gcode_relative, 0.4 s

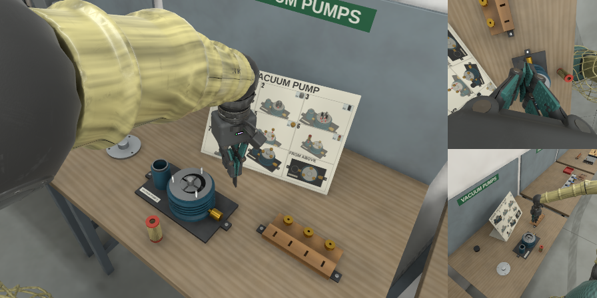R 660 -455 1104, 0 -1 -100, -87 50 0, 3. Base. Camera 237 -739 1653, 58 42 -70, 60 -80 2

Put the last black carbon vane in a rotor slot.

G91 G1 X-12.7 Y85.3 Z-3.8 A0.0 B0.0 C16.8 S0.0
